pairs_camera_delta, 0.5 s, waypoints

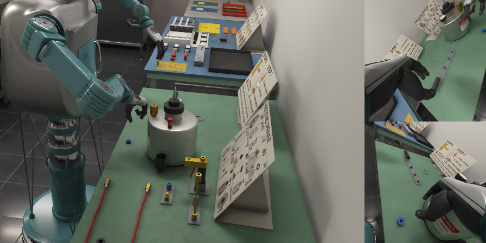R -191 -15 1558, -12 78 62, 82 -26 50, 21, tips 15 22 124, 15 72 125, 6 44 74. L -139 -333 1883, -6 88 48, -81 -32 49, 40, tips 15 -19 124, 24 -74 125, 7 -75 125. Base. Camera 868, 6 -88 -48

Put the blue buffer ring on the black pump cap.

R: position x=-31 y=+59 z=+19 rotation rx=+0.0 ry=+0.1 rz=+0.0 grip=+1 thumb thumb_x=+0 thumb_y=+0 thumb_z=+0 index index_x=+0 index_y=+0 index_z=+0 middle middle_x=+0 middle_y=+0 middle_z=+0 | L: position x=+0 y=+0 z=+0 grip=+1 thumb thumb_x=+0 thumb_y=+0 thumb_z=+0 index index_x=+0 index_y=-1 index_z=+0 middle middle_x=+0 middle_y=+0 middle_z=+0 | base forward=+0 left=+0 turn_left=+0.0
